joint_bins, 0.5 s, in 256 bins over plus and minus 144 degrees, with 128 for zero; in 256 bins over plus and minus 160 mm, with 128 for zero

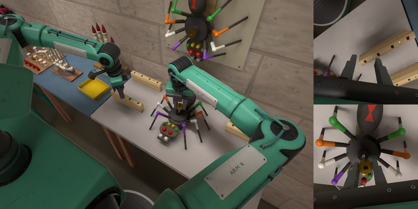R joints 85 25 -89 97 -95 90 -127, 578 -58 140, -1 -1 -100, 32 -95 0, 28. L joints 107 47 -112 121 95 -77 28, 492 201 170, 1 0 -100, 68 73 1, 40. Torso joints 587. Base. Camera 103 -323 801, 50 41 -76, 56 -82 -8

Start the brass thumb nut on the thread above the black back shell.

127 127 127 127 127 127 124 0 128 128 128 128 128 128 128 92 128 128 128 128
